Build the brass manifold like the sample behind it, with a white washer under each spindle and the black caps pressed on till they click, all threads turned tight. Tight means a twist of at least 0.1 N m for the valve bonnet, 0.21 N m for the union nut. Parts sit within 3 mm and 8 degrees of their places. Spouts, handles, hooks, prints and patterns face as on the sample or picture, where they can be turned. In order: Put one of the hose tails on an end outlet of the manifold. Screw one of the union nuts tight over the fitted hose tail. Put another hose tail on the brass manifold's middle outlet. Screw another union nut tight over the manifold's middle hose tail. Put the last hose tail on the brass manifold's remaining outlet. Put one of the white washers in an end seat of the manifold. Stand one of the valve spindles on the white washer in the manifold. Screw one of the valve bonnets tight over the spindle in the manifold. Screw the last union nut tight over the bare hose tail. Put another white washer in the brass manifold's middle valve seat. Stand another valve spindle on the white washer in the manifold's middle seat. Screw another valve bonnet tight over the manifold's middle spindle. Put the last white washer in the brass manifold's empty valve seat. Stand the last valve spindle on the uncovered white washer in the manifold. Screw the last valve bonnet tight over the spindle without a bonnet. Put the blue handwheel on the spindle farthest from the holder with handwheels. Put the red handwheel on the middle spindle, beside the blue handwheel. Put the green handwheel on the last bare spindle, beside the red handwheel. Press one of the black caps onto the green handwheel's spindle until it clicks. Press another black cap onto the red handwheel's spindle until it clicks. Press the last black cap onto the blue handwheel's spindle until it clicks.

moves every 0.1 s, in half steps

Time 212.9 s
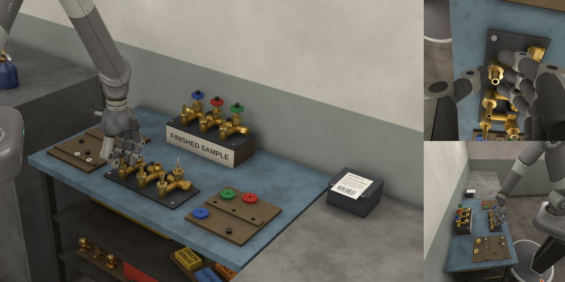C529 R438714605500600500560500580022t500479675i530514676m500524679r470516676e395558587

R497502497500600500500
R496502499499600502500
R496502499499600502500
R496502499500600500500t500505499
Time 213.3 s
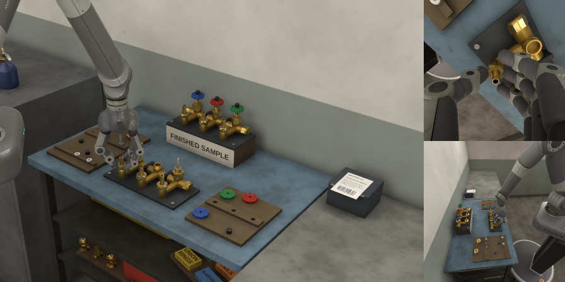C529 R438714606500600500599500514022t500479675i530514676m500524679r470516676e390559593

R496502499500600500500e468514539
R496502499499600502500i500499500
R497502501499600502500
R497502501500600500500
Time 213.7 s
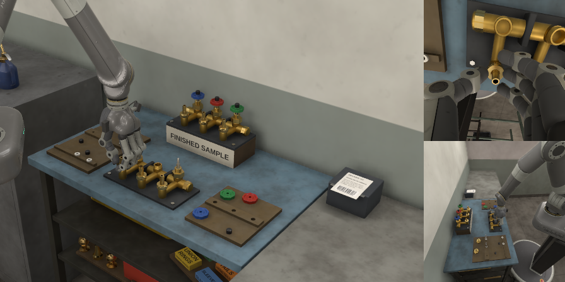C529 R438714606500600501580500440022t500478675i530513676m500524679r470516676e383563601

R497502501498600499500t500506498r500499500
R497502501499602502500m500486496
R499502502500600500500e464532544
R499502502500600500500
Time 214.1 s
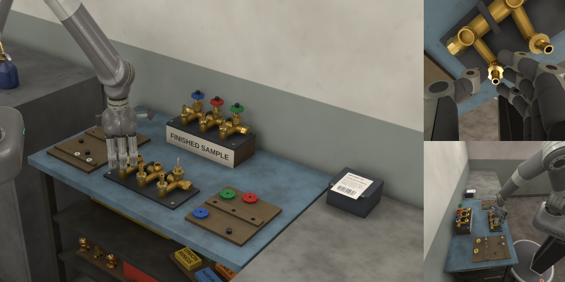C529 R438714606500600500515500401022t500479675i530513676m500523679r470515676e376568610

R499502502500600500500
R500504500499600502500m500485495
R500504500499600502500
R500504500500600500500
